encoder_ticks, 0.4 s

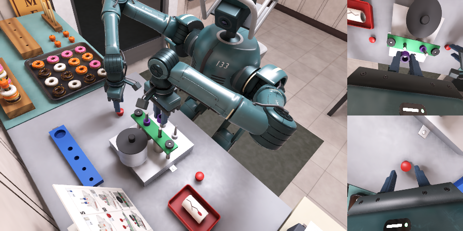R joints 122 39 -124 110 -70 71 104, 429 -172 62, 0 0 -100, 70 72 0, 48. L joints 117 27 -89 95 -65 101 -108, 418 84 219, 0 1 -100, 2 -100 -1, 23. Torso joints 259. Base. Camera 716 426 771, -46 -45 -76, -76 64 8
3441,2487,637,3294,1254,2857,3233,48,3375,2358,1037,3130,1311,3198,814,23,259,0,0,2048

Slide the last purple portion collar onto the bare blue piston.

3431,2484,633,3292,1245,2849,3235,48,3353,2369,1028,3157,1290,3177,822,0,259,0,0,2048
